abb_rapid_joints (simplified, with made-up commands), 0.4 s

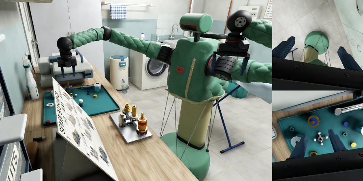R joints 120 55 -118 92 -80 94 -41, 809 -472 1003, -5 -17 -98, -95 31 0, 54. L joints 131 78 -90 136 -54 110 -85, 416 361 1157, -1 0 -100, 50 -86 0, 110. Torso joints 528. Base. Camera 1227 622 1384, -63 -66 -41, -73 68 2
T_ROB_R: MoveAbsJ [120.2,55.3,-118.4,91.6,-80.2,94.1,-40.6], v10, fine, tool0;
T_ROB_R: g_MoveTo 54.4;
T_ROB_L: MoveAbsJ [130.6,78.0,-89.8,135.9,-53.9,110.2,-85.2], v10, fine, tool0;
T_ROB_L: g_MoveTo 110.0;
Set_torso [528.0];
Set_base [0.0,0.0,0.0];

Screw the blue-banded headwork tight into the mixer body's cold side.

T_ROB_R: MoveAbsJ [117.9,57.4,-119.0,91.1,-83.6,91.9,-45.9], v150, fine, tool0;
